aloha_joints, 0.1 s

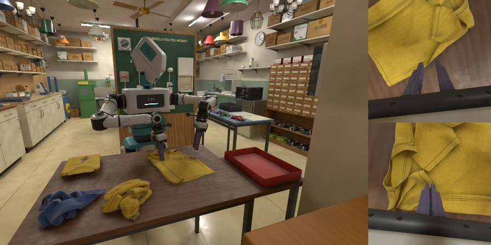R joints 76 25 -86 106 -103 86 -10, 411 -38 823, 2 10 -99, 100 0 2, 3. L joints 90 37 -89 87 99 -86 -60, 503 149 892, -6 -17 -98, -94 34 0, 30. Torso joints 317. Base. Camera 1383 -437 1306, -84 48 -24, 50 87 0
[1.574, 0.639, -1.560, 1.514, 1.728, -1.493, -1.046, 0.23, 1.332, 0.444, -1.494, 1.843, -1.789, 1.496, -0.183, 0.02, 0.317, 0.000, 0.000, 0.000]

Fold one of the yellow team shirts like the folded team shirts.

[1.579, 0.625, -1.566, 1.531, 1.719, -1.503, -1.041, 0.24, 1.341, 0.477, -1.470, 1.875, -1.770, 1.493, -0.188, 0.00, 0.317, 0.000, 0.000, 0.000]
